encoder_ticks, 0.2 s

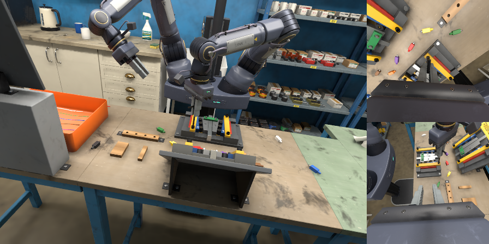R joints -9 23 -41 93 36 85 50, 432 -251 214, 0 71 -70, 100 1 0, 24. L joints -11 57 37 75 -48 77 -173, 500 -38 120, -2 2 -100, -77 -64 0, 6. Torso joints 579. Base. Camera 1174 -26 487, -85 -6 -52, -14 99 10
1942,2305,1584,3109,2457,3018,2622,24,1927,2699,2467,2901,1501,2927,85,6,579,0,0,2048

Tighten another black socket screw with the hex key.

1942,2305,1584,3109,2457,3018,2622,24,1920,2688,2459,2898,1516,2933,140,0,579,0,0,2048
